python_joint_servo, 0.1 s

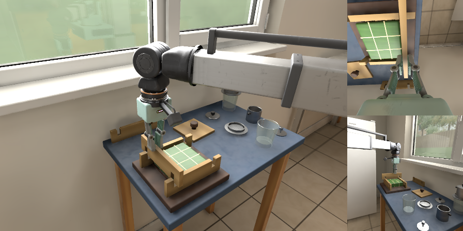R joints 61 90 156 154 0 -90 -150, 425 -672 123, 0 0 -100, 100 -2 0, 11. Torso joints 621. Base. Camera 695 -236 492, -53 -70 -48, -80 59 2
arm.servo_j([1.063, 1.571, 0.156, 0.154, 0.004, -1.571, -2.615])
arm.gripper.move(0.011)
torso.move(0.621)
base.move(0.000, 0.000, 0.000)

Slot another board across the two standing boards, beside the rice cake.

arm.servo_j([1.063, 1.555, 0.156, 0.154, 0.002, -1.554, -2.614])
arm.gripper.move(0.000)
